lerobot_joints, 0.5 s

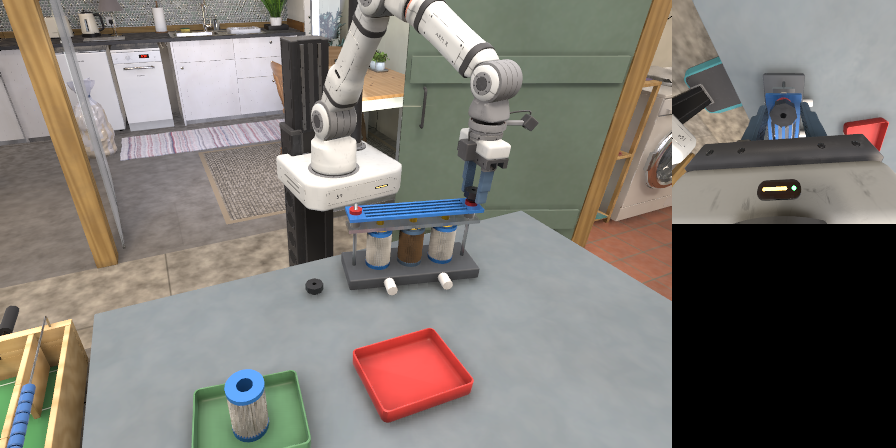R joints -5 26 91 0 64 -72, 614 45 191, -1 -1 -100, 97 -23 0, 46. Torso joints 494. Camera 1187 -577 583, -76 40 -51, 46 89 0
{"j1.pos": -4.8, "j2.pos": 26.1, "j3.pos": 90.5, "j4.pos": -0.4, "j5.pos": 63.7, "j6.pos": -71.9, "grip.pos": 42, "t1.pos": 493.9}

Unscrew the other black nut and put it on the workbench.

{"j1.pos": -4.8, "j2.pos": 26.1, "j3.pos": 90.8, "j4.pos": -0.3, "j5.pos": 63.4, "j6.pos": -7.7, "grip.pos": 42, "t1.pos": 493.9}
